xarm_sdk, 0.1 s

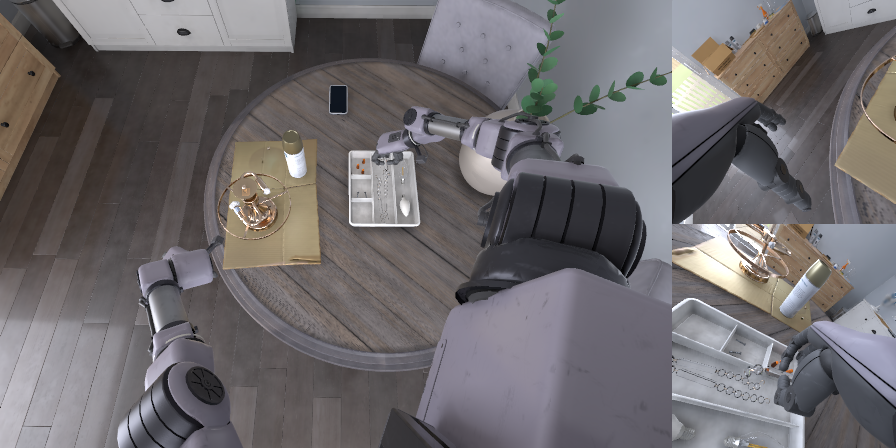R 267 -643 106, -1 -1 -100, 98 21 -1, 0, tips 15 35 109, 22 55 109, 5 45 65, -12 42 58, -28 40 52. L 618 -83 171, 0 0 -100, -100 0 0, 96, tips 15 12 123, 26 -105 124, 5 -106 125, -16 -106 122, -40 -102 103. Base. Camera 183 -52 983, 15 -34 -93, -91 -41 0
right.set_servo_cartesian([266.7, -643.3, 105.7, -179.4, 0.3, 102.0])
right.set_gripper_position(0)
right.move_thumb(15.2, 35.2, 108.5)
right.move_index(21.5, 54.5, 109.3)
right.move_middle(5.0, 44.9, 64.5)
right.move_ring(-11.7, 42.0, 57.7)
right.move_little(-27.7, 39.9, 52.3)
left.set_servo_cartesian([617.5, -83.3, 170.5, 179.9, 0.0, -90.0])
left.set_gripper_position(850)
left.move_thumb(15.0, 12.0, 123.1)
left.move_index(25.9, -105.4, 124.4)
left.move_middle(5.0, -106.2, 125.3)
left.move_ring(-16.1, -106.3, 121.7)
left.move_little(-39.7, -102.0, 103.2)
base.move(0.0, 0.0, 0.0)

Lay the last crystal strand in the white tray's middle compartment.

right.set_servo_cartesian([258.7, -622.6, 87.9, -179.5, 0.2, 102.0])
right.move_thumb(16.0, 38.4, 107.3)
right.move_index(21.5, 50.5, 107.4)
right.move_middle(5.0, 44.9, 64.2)
right.move_ring(-11.8, 42.0, 57.9)
right.move_little(-27.7, 39.9, 52.1)
left.set_servo_cartesian([617.7, -83.6, 170.7, 180.0, 0.0, -90.0])
base.move(0.1, 0.1, 0.0)
